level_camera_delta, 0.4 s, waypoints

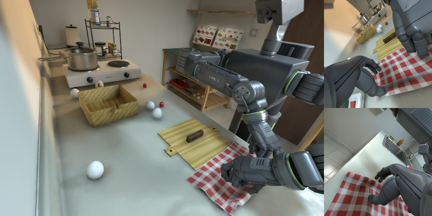R 323 348 322, 4 100 -2, 41 -3 -91, 42, tips 13 12 104, 20 66 105, 5 66 105, -8 34 55, -18 33 50. L 220 348 234, -1 100 5, 79 4 -61, 42, tips 12 -12 105, 20 -67 105, 5 -67 105, -8 -34 56, -18 -33 50. Base. Camera 403, 4 52 86, 100 -7 0

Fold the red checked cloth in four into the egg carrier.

R463501512499557494501t500500500i500500500m500500500l500500500 L529501525507445498501t500500500i500500500m500499500r500500500l500500500 B500500500
